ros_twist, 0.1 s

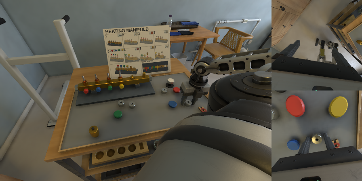R 169 -522 824, 0 0 -100, -67 -74 0, 44. L 364 275 1073, 0 0 -100, 0 -100 0, 110. Base. Head -47 43. Camera 97 -60 1270, 50 -53 -69, -73 -69 0

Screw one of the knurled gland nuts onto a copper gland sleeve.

right_twist: {linear: {x: 0.001, y: 0.000, z: -0.013}, angular: {x: 0.00, y: 0.00, z: 0.00}}
right_gripper: {position: 0.025}
left_twist: {linear: {x: 0.000, y: 0.000, z: 0.000}, angular: {x: 0.00, y: 0.00, z: 0.00}}
left_gripper: {position: 0.110}
cmd_vel: {linear: {x: 0.000, y: 0.000}, angular: {z: 0.00}}
head: {pan: 0.00, tilt: 0.00}
